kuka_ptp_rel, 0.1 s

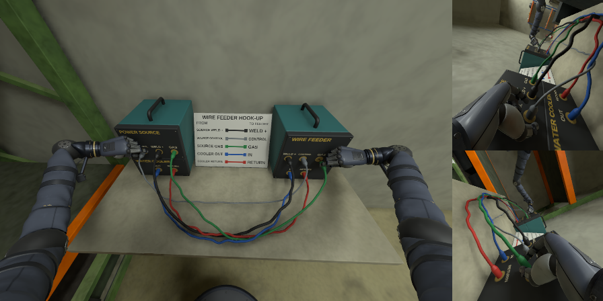R joints 44 44 -6 43 105 -103 -119, 574 -420 156, 42 48 -77, -16 88 45, 5, tips 15 31 124, 16 57 125, 7 45 62, -10 43 56, -22 41 51. L joints 36 40 2 63 100 -87 -108, 619 378 183, 58 -36 -73, 3 91 -42, 29, tips 15 -17 124, 15 -77 125, 6 -43 74, -10 -40 66, -22 -40 58. Torso joints 718. Base. Head 0 42. Camera 134 0 636, 74 0 -67, 0 -100 0

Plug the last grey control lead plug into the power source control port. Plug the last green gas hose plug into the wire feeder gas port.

R: PTP_REL {A1 0.20, A2 -0.07, A3 -0.09, A4 -0.28, A5 -0.11, A6 -0.02, A7 -0.13}
R: GRIP(0.0)
L: PTP_REL {A1 -1.22, A2 0.76, A3 0.96, A4 1.70, A5 0.62, A6 -0.34, A7 0.89}
